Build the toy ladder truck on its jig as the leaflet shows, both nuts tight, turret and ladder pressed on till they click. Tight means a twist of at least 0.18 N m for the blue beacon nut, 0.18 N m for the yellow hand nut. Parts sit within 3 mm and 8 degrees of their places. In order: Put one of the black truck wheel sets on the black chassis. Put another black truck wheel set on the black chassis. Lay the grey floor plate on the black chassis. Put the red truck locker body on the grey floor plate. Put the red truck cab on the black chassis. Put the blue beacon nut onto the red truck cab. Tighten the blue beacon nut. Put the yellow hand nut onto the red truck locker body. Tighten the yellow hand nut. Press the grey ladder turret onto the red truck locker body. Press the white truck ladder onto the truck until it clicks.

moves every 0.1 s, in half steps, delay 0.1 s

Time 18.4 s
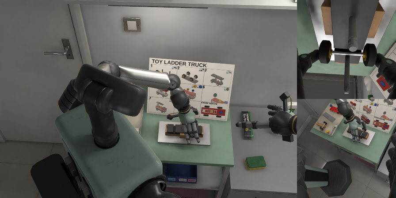C551 R584735422449561561585523547126t500425645i523574647m500574647r477574647e587710312 L545849494535594497508500600079t500551645i523416643m500454647r477422645e449758501

L499512498
L499506498500500500500
L499500498
hold
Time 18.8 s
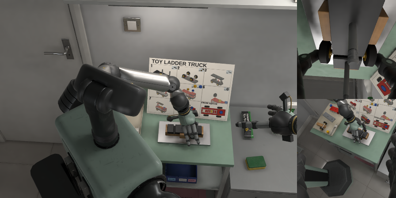C551 R584735422449561561585523547126t500425645i523574647m500574647r477574647e587710312 L545851495535594497507501600079t500551645i523416643m500454647r477422645e450759501

hold
Lt500489500i500498499m500517499
Lt500499500i500499500m500500501
Lt500501500m500499500
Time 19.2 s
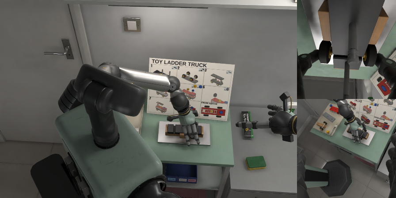C551 R584735422449561561585523547126t500425645i523574647m500574647r477574647e587710312 L545851495535594497507501600081t500552645i523415643m500453647r477422645e450759501

hold
Lt500501500i500501500m500500499
Lt500502500i500499500m500499500r500498499
Lt500507501i500497498m500494500r500494497
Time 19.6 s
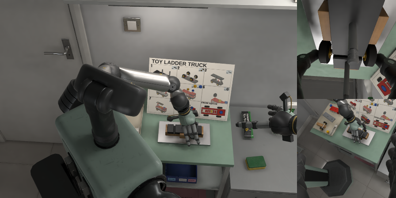C551 R584735422449561561585523547126t500425645i523574647m500574647r477574647e587710312 L545851494535594497507501600085t500554645i523416643m500451646r477422645e450759501

Lt500510500i500489493m500489500r500487493
Li500489492m500492500r500486492
Lt500505500i500490493r500487492
Lt500501500i500495496r500489492
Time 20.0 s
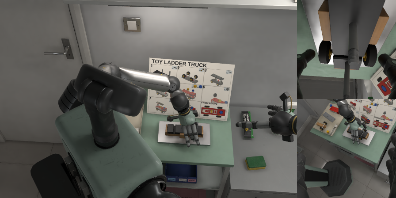C551 R584735422449561561585523547126t500425645i523574647m500574647r477574647e587710312 L545851494535594497507501600102t500562645i523406637m500442647r477408637e450759501

Li500495496r500491493
Lt500498500r500493494
Lt500497500i500496497
Li500496497
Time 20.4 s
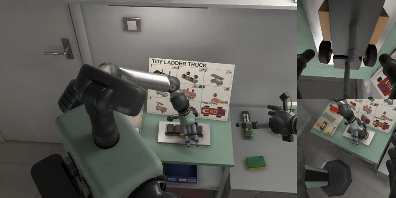C551 R584735422449561561585523547126t500425645i523574647m500574647r477574647e587710312 L545851494535594497507501600101t500561645i523403634m500442647r477399630e450759501

L497494499i500495495
L497488499t500496501i500497497m500507501r500500501
L490478499t500499500i500497497m500501500r500499500
L476468499504498500500t500497500m500504500
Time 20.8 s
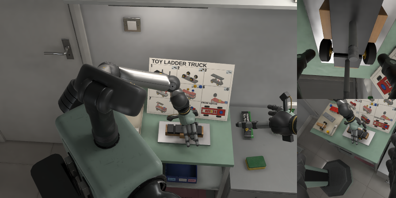C551 R584735422449561561585523547126t500425645i523574647m500574647r477574647e587710312 L544849494535594497507501600095t500559646i523401633m500445647r477397629e449758502

L452460499509498499500t500500499i500497498m500498499
L425458497511498498500
L396464496515498498500i500496496e412460522
L376474494518498498500
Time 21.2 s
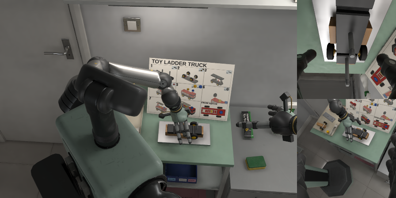C551 R584735422449561561585523547126t500425645i523574647m500574647r477574647e587710312 L525840494536593507505490599097t500558645i523399630m500444646r477397629e433752506

L369480494515498502500i500498498m500499500
L368486495512498504500
L370490496508498505500
L368494495504498507500
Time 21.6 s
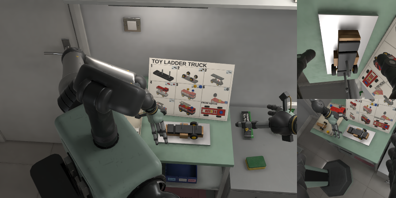C551 R584735422449561561585523547126t500425645i523574647m500574647r477574647e587710313 L500837493533593515504482598097t500558645i523397629m500443646r477397629e411739507

L365496495503498508500
L368498495500500507500
L368502495496500505500
L369504494491502501500
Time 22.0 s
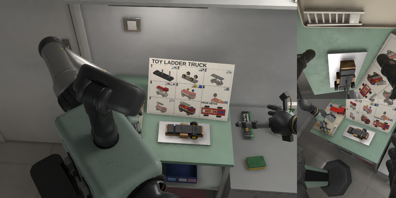C551 R584735422449561561585523547126t500425645i523574647m500574647r477574647e587710313 L468837492528595515505483598097t500558645i523397629m500443646r477397629e394721503

L372508495486502497500
L376512497482502494500
L387516497481504493500
L411518497483504492500
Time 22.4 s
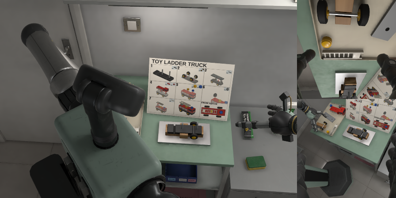C551 R584735422449561561585523547126t500425645i523574647m500574647r477574647e587710313 L445839492531595504507493600097t500558645i523397629m500443646r477397629e388704499

L435518498490502495500e491490494
L461514498493500497500
L482508497
hold
